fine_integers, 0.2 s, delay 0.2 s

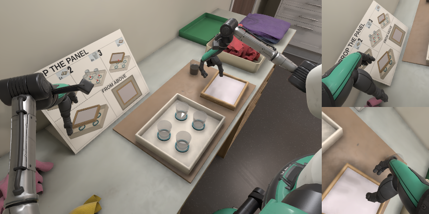R 576 -321 78, -40 -12 -91, 87 26 -42, 62, tips 15 8 125, 23 85 126, 6 85 126, -10 41 66, -21 39 59. L 607 297 214, 1 -1 -100, -88 48 -1, 96, tips 15 12 123, 21 -106 124, 4 -106 125, -13 -107 122, -28 -104 102. Camera 149 355 666, 52 -45 -73, -64 -77 2
57607,-32137,7800,-16899,-22778,4977,6181,1472,832,12488,2326,8484,12556,635,8541,12551,-958,4076,6589,-2149,3938,5926,60696,29730,21388,16033,-27014,165,9600,1508,1201,12308,2107,-10573,12421,399,-10628,12528,-1252,-10684,12157,-2815,-10444,10218

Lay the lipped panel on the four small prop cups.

57610,-32095,7196,-16966,-22814,5003,5976,1471,863,12488,2326,8284,12556,635,8241,12551,-960,4077,6560,-2132,3940,5931,60658,29749,21411,16033,-27011,171,9600,1508,1201,12308,2107,-10573,12421,399,-10628,12528,-1252,-10684,12157,-2815,-10444,10218
